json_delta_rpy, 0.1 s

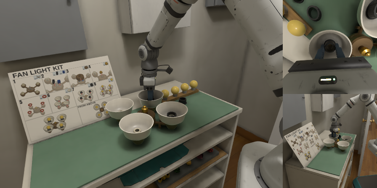R 551 -214 74, 1 -1 -100, -40 92 -1, 35. Base. Camera 216 378 429, 49 -76 -43, -85 -52 -7

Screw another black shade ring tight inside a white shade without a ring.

{"arm": {"rotation": {"roll": 0.1, "pitch": 0.0, "yaw": -12.6}, "grip": 0.00}}
